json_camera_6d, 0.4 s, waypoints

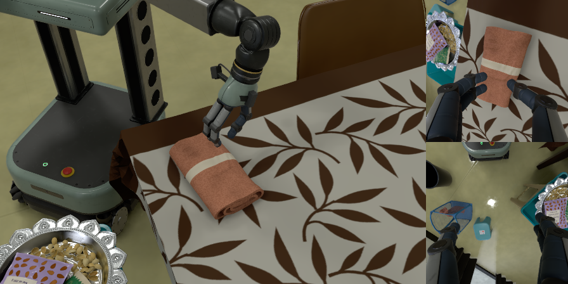R -708 -78 1050, 4 69 73, 92 26 -29, 126, tips 0 -75 146, 12 74 147, -12 74 147. L 23 -15 1126, -27 78 57, 73 -22 64, 34, tips 0 26 146, 12 -25 146, -12 -25 146. Camera 1673, -4 -69 -72
{"right": {"position": [-0.708, -0.078, 1.050], "rotation": [0.392, -0.677, 0.622, 0.919, 0.262, -0.295], "gripper": 0.126, "thumb": [0.000, -0.075, 0.146], "index": [0.012, 0.074, 0.147], "middle": [-0.012, 0.074, 0.147]}, "left": {"position": [0.023, -0.015, 1.126], "rotation": [-0.629, -0.590, 0.507, 0.731, -0.224, 0.645], "gripper": 0.034, "thumb": [0.000, 0.026, 0.146], "index": [0.012, -0.025, 0.146], "middle": [-0.012, -0.025, 0.146]}}

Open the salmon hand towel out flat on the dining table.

{"right": {"position": [-0.708, -0.078, 1.050], "rotation": [0.393, -0.677, 0.622, 0.919, 0.262, -0.295], "gripper": 0.126, "thumb": [0.000, -0.075, 0.146], "index": [0.012, 0.074, 0.147], "middle": [-0.012, 0.074, 0.147]}, "left": {"position": [0.040, -0.003, 1.128], "rotation": [-0.494, -0.620, 0.610, 0.819, -0.096, 0.566], "gripper": 0.034, "thumb": [0.000, 0.026, 0.146], "index": [0.012, -0.025, 0.146], "middle": [-0.012, -0.025, 0.146]}}
